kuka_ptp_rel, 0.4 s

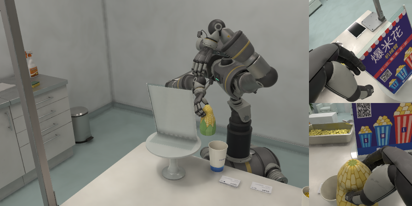R joints 87 -2 -75 117 -137 69 -81, 382 284 272, -35 62 -71, 87 50 0, 36, tips 13 13 105, 18 61 106, 3 62 105, -11 57 103, -23 57 92. L joints 1 111 63 92 96 -109 57, 482 424 543, -3 -23 -97, -79 -59 16, 28, tips 13 -19 104, 17 -60 105, 4 -60 105, -10 -60 102, -23 -62 92. Torso joints 205. Camera 919 1627 930, -18 -91 -38, -98 20 -4

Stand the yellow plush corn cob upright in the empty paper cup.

R: PTP_REL {A1 15.29, A2 -12.17, A3 -9.28, A4 -15.63, A5 3.30, A6 -11.17, A7 11.25}
R: GRIP(20.9)
L: PTP_REL {A1 0.12, A2 0.01, A3 0.06, A4 0.03, A5 0.03, A6 -0.11, A7 0.04}
L: GRIP(28.3)
